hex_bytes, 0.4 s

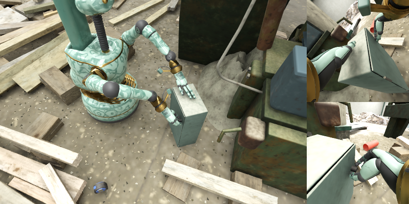R 127 827 506, 63 76 16, 25 -1 -97, 14, tips 13 20 104, 13 57 105, 5 36 63. L 147 778 661, 9 99 -11, -61 14 78, 25, tips 46 -87 62, 22 -121 82, 4 -129 86. Camera 1131, -1 80 61, 100 1 0

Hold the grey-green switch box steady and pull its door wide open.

800800800800800800E298008148077FB7C98088008008007FA81988A800800800AFF800800800800800800800800800
